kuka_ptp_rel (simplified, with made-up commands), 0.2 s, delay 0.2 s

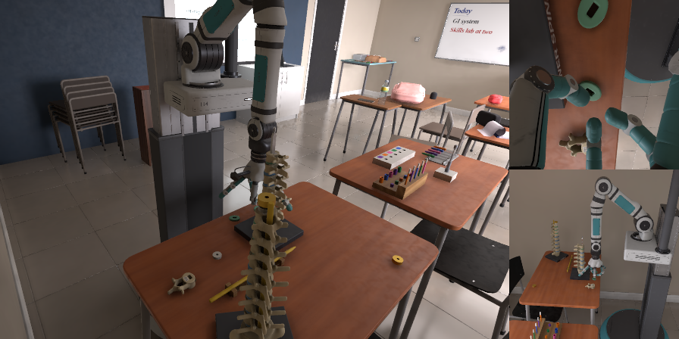R joints -7 44 137 -2 -1 -122, 364 39 39, -1 0 -100, -65 76 0, 26, tips 0 -21 133, 113 -37 129, 12 17 133, -12 17 133, -113 -37 129. Torso joints 764. Base. Camera 1040 -484 574, -72 54 -44, 58 81 5

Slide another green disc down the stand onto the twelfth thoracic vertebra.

PTP_REL {A1 0.03, A2 1.12, A3 -0.44, A4 0.33, A5 -0.68, A6 -0.35}
GRIP(42.0)
